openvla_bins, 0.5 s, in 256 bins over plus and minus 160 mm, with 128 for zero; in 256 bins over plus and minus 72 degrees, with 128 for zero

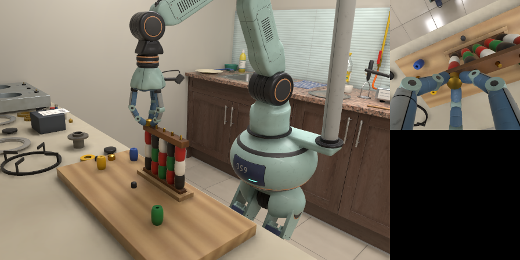R -130 -28 863, -3 95 32, -19 30 -93, 17, tips 0 -18 146, 15 7 146, -12 9 146. Base. Camera 450, 4 -95 -31

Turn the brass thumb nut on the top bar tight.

128 128 128 128 133 130 4 128 128 128 127 129 128 127 127 129 128 128 128
